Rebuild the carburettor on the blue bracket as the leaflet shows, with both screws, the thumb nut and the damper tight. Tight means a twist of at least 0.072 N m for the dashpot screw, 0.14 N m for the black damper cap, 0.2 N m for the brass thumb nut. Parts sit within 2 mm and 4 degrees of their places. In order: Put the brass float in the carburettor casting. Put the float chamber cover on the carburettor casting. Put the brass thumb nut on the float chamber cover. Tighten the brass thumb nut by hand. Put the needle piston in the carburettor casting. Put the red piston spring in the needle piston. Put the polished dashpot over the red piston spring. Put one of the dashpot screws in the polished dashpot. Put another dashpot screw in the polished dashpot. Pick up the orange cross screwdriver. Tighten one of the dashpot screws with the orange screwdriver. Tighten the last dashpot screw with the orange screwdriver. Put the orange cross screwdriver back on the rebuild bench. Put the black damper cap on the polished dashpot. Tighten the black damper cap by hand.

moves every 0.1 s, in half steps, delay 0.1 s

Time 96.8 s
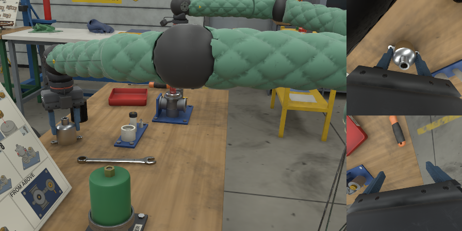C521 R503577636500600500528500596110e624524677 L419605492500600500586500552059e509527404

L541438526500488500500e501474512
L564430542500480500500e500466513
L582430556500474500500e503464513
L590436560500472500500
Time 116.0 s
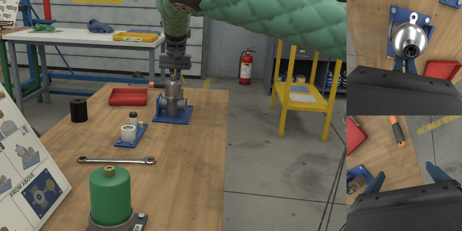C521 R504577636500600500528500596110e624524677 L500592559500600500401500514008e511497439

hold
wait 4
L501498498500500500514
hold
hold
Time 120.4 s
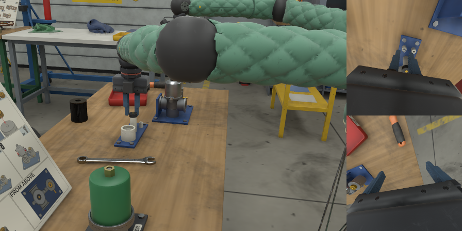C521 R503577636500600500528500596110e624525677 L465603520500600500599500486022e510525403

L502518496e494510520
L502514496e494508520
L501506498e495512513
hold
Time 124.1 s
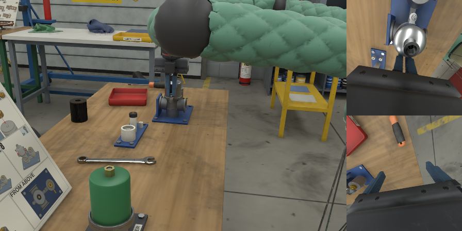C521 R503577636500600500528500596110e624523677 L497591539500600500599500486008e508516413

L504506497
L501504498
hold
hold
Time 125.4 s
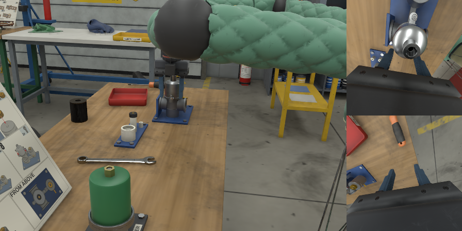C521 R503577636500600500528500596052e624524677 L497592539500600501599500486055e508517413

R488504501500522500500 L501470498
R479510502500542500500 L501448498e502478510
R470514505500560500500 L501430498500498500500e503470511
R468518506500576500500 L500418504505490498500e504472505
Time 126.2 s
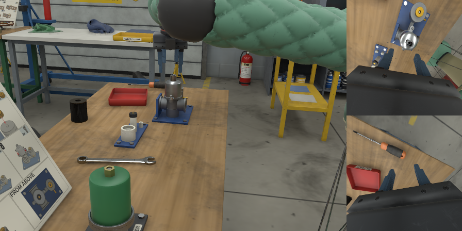C521 R493584639501600500591499542052e616525673 L496568544503599512600496508055e510508412

R472516506499590502500 L479440568535428471500e494524512
R473514504499590502500 L479444568534428464500e493530514
R473516504502592501500 L479444570535426459500e492532516
R473516504502590501500 L479448570532432456500e490534524
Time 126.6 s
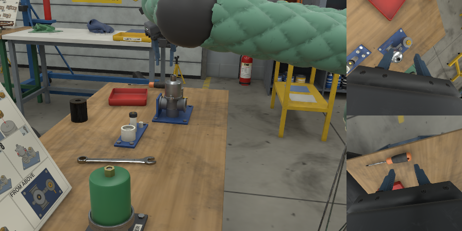C521 R486588640500600499597500477052e611526670 L491557559512591539579467553055e509510413

R473518504500592500500 L476452573530436450500e489540530
R473520504500590500500 L476462573527446453500e489540539
R472524506502592501500 L477476567520456461500
R472524506502590501500 L486494545514472473500
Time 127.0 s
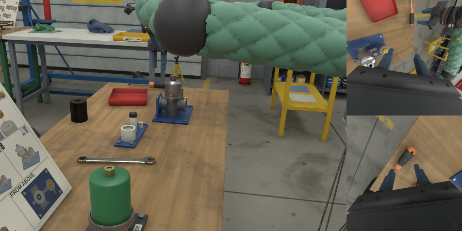C521 R479594642501600500556500417052e604528667 L485548576518575563530434569055e508516419

R474524502502588501500 L494506524509484482500
R479526502502580501500e459518474 L497508505
R481528502500572500500e465516475 L500502500
R488522501500552500500
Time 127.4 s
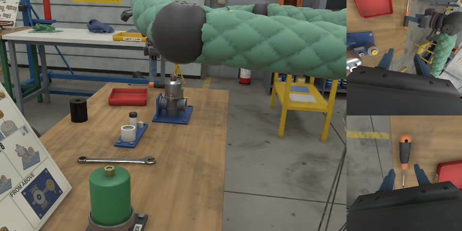C521 R474600643501600500500500400052e599530664 L483549579520571568520430568055e507520420

R496516500502534501500
R498506499501516503500
R501500498
R502496496500500500500
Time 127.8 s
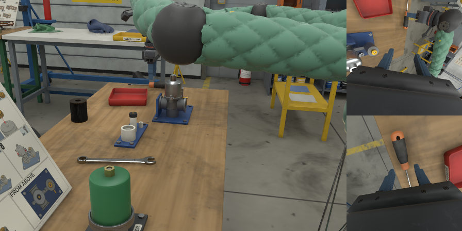C521 R473603644500600500484500401052e598531663 L484549579519571568520430568055e507520420

hold
R501498498
R501510498500498500500
R500524496
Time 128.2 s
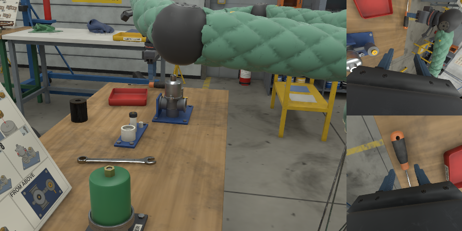C521 R473604643500600500485500401052e598532663 L483549579519571568520430568055e507520420

R500536496500498500500
R499542497
R501534498
R502522496
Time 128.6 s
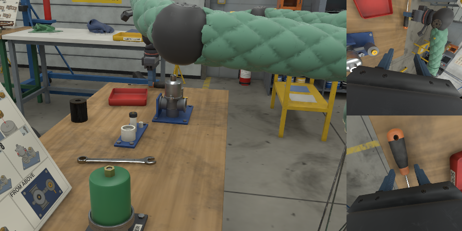C521 R473613643500600500486500401052e597536663 L483549579519571568520430568055e507520420

hold
hold
hold
R501496498
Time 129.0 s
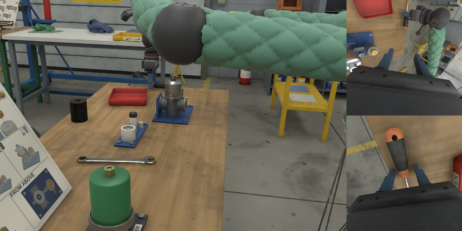C521 R473614643500600500486500401052e597536663 L483549579519571568520430568055e507520420

hold
hold
R502496496
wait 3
R501496498502500501460
R501496498502500501460
R501494498500500500460
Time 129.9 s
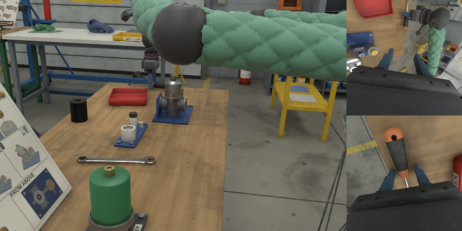C521 R472614643500600500486500401048e597536662 L483549579519571568520430568055e507520420

R501494498500500500463
R502496496
hold
hold
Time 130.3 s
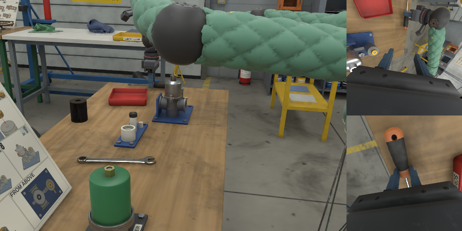C521 R472614643500600500486500401026e597536662 L483549579519571568520430568055e507520420

hold
R501482498
R502466496500502500500
R505444487493514501500
R510428472486532502500
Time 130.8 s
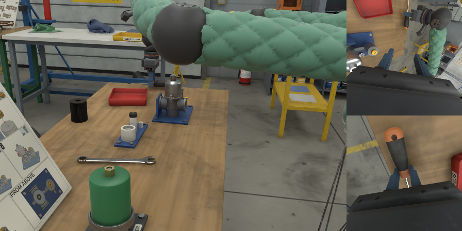C521 R472610642500600500484500401026e598534663 L483549579520571568520430568055e507520420

R517418450477554501500
R524414431469574500500e515486510
R526416423462584496500
R524422422458584490500
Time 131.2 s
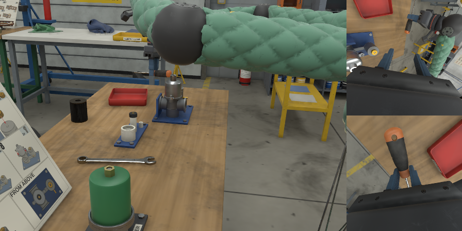C521 R476594632495598482444483419026e605530667 L484549579520571568520430568055e507520420

R525430421455584483500
R526432419453584478500
R529434418453580473500
R531432415453576469500e518500509
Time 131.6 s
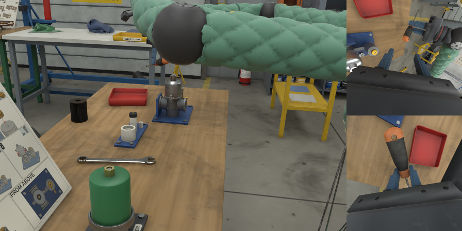C521 R481579615488589457407475473026e612530672 L483549579520571568520430568055e507520420

R531440415457564469500e511498506
R529450418463554472500e509504505
R520476439473536479500e502508501
R513498462482520486500e495512497
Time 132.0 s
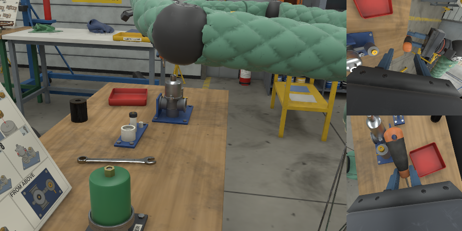C521 R487569599482578440402495521026e617528674 L484549579519571568520430568055e507520420

Re488516496
R504500493
R502496496500500500500
hold
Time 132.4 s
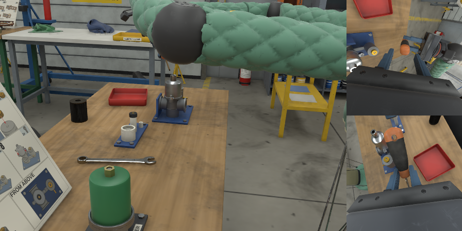C521 R488569596482575436404500527026e617529674 L483549580520571568520430568055e507519420

L501496498
L505504507500498500500
L509514518
L512528533499498502500
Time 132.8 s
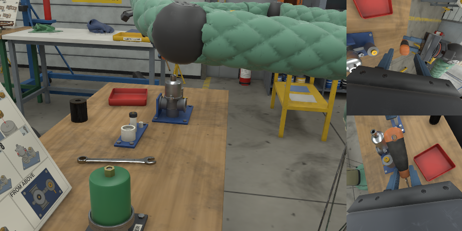C521 R488570596482575436404500527026e617530674 L484550581519571568519430568055e507520422

L513538540
L515540541
L512536533
L510524523
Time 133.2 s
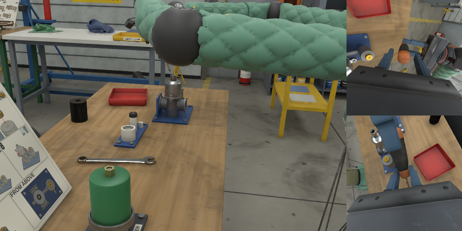C521 R488570596482575436404500527026e617530674 L486559589518572567520430569055e506524429

L505512512
L504504505
hold
hold
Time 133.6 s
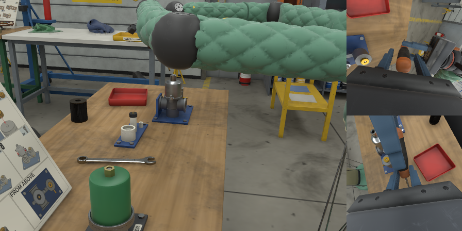C521 R488570596482575436404500527026e617529674 L487562592518572567520430569055e506525431

hold
L501496498500500500460
L501496498500500500460
L502496496500500500460
L502496496500500500460
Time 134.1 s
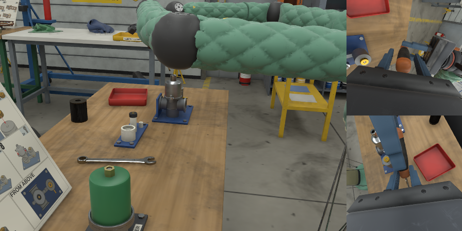C521 R488570596482575436404500527026e617529674 L487562592518572567519430569043e506525431

L502496496500500500468
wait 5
R502498496500500500524
hold
L503496499
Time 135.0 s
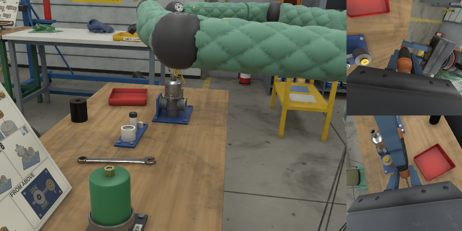C521 R488570596482575436404500527032e617530674 L487562592518572567519430569029e506525431

hold
hold
hold
R504490502
R504482509
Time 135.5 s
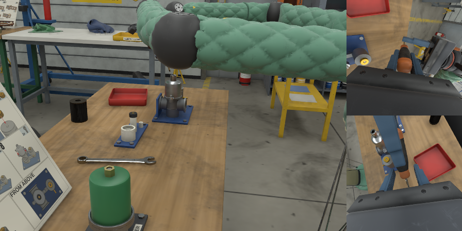C521 R488570596482575436404500527050e617530674 L487562592518572567519430569029e506525432

R508472520
R512460529
R511458531 L503492490498496499500
R509466522 L505484478494492495500e502484501
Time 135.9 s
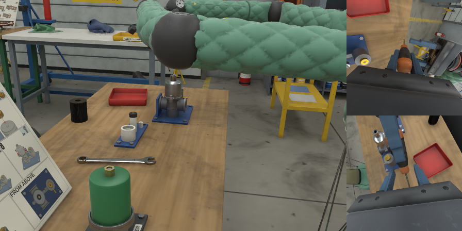C521 R490564601482575436404500527050e621528675 L487562592518572567519430569029e506524431

R505478512 L510468455482478486500
R503488504 L515452431467462476500
R503492499 L519438411455444470500
L521436398446428465500e531370487
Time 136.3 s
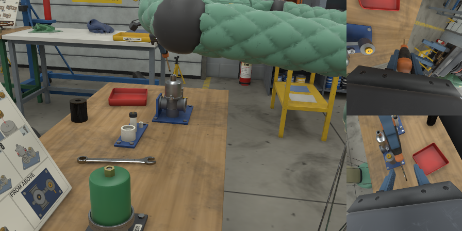C521 R490560604482575436404500527050e621527676 L489555582515580558495442582029e509507425

Re486500493 L522436397444418469500e540364496
L519434393442410477500e547368500
L520436387441404483500e555372503
L521438385446408490500e557384503
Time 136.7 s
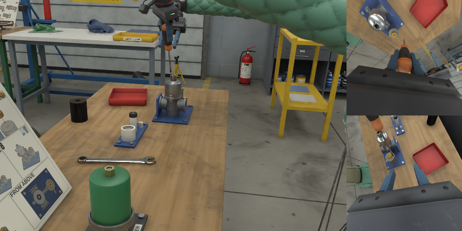C521 R490560604482575436404500527050e622526676 L493543561506596528437482575029e520477421

L518450395456422498500e550408499
L516472416470444502500e533442497
L511504443481466502500e514476503
L507538470490482502500
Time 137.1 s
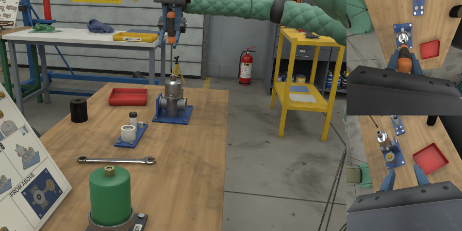C521 R490560604482575436404500527050e621526676 L497535541500600503407499538029e529462417

L500556491
L501558498
L502546496
L505534496
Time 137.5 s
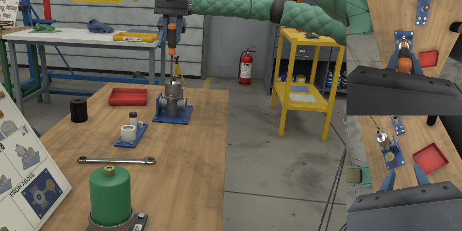C521 R490561604482575436404500527050e621526676 L497547539500600500406500533029e526465418

L504520497e487516516
Le491510518
hold
hold
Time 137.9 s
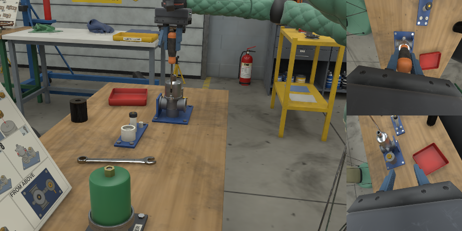C521 R490560604482575436404500527050e621526676 L497551539500600500406500533029e526466418

hold
L502504496500504500500
L502510496500508500500
L501510498500514500500
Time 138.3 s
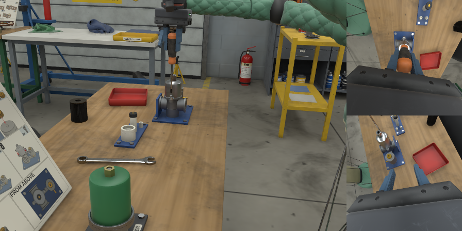C521 R490560604482575436404500527050e621526676 L497552539500600500407500536029e525467418

L501504498500518500500
L502502496500528500500
L502502496500540500500e485528508
L502500496501554498500
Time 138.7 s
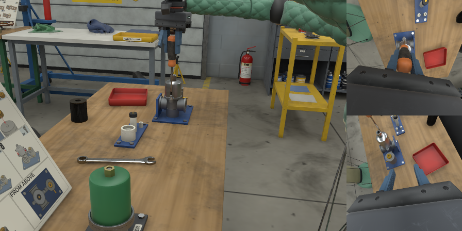C521 R490560604482575436404500527050e621526676 L497554539500600500416500554029e524470418

L501502498501564498500
L502502496500564500500e479536505
L504502497500566500500
L504502497500584500500e479540505
